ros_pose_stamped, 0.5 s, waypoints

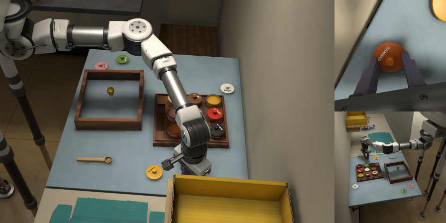R 730 -359 21, 0 0 -100, -59 81 0, 36. Base. Camera 573 -955 1026, 9 65 -75, 99 -11 2
pose: {position: {x: 0.7298, y: -0.3592, z: 0.0210}, orientation: {x: 0.309, y: -0.951, z: 0.001, w: 0.001}}
gripper: {position: 0.0364}
base: {forward: 0.0000, left: 0.0000, turn_left: 0.000}

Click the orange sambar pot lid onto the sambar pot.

pose: {position: {x: 0.7297, y: -0.3593, z: 0.0210}, orientation: {x: 0.309, y: -0.951, z: -0.002, w: 0.004}}
gripper: {position: 0.0064}
